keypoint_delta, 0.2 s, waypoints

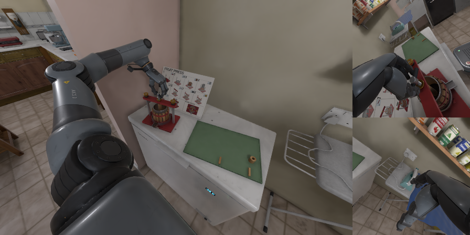R 586 230 -47, 0 100 0, 67 0 75, 96, tips 17 -13 122, 29 106 123, 6 107 125, -18 107 121. L -102 371 601, 1 100 -1, -92 1 39, 32, tips 19 -22 124, 26 -72 125, 6 -70 125, -13 -40 66. Base. Head 42 43. Camera 594, 0 69 73, 100 0 0

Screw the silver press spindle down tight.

R500500500 L500499499514500498486501507t492496499i499506499m500500500r500500500 B500500500
